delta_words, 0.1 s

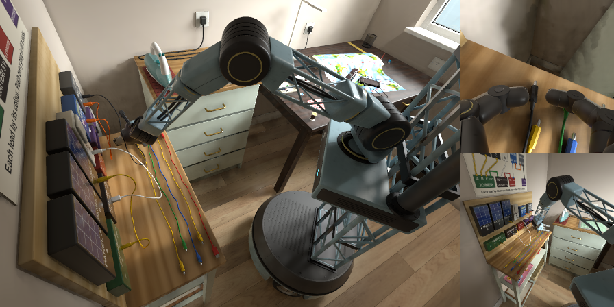R -385 758 747, -50 65 57, 68 -11 72, 21, tips 0 -23 157, 30 125 157, 0 21 160, -30 123 158. Base. Camera 1519, 8 75 66, 99 -10 0

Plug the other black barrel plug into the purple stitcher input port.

R left 2 down 9 away 1 tipaway 0t500500500i500500500m500500500r500502498 B500500500
